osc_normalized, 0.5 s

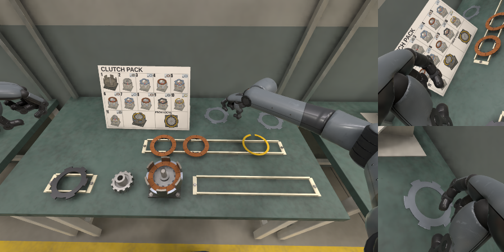R 697 -253 78, -1 1 -100, 89 45 -1, 22, tips 17 20 108, 26 73 109, 6 44 75, -13 40 67. L 470 399 313, 1 0 -100, -76 65 0, 12, tips 17 -26 108, 26 -66 109, 6 -44 74, -13 -41 67. Base. Camera 129 -6 632, 67 -5 -74, -7 -100 0

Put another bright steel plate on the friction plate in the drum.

[0.170, 0.106, -0.319, -0.002, 0.003, -0.034, 0.52, 0.000, 0.000, 0.000, 0.000, 0.000, 0.000, 0.000, 0.000, 0.000, 0.000, 0.000, 0.000, 0.000, 0.000, 0.000, 0.000, 0.000, 0.000, 0.74, 0.000, 0.000, 0.000, 0.000, 0.000, 0.000, 0.000, 0.000, 0.000, 0.000, 0.000, 0.000, 0.000, 0.000, 0.000]
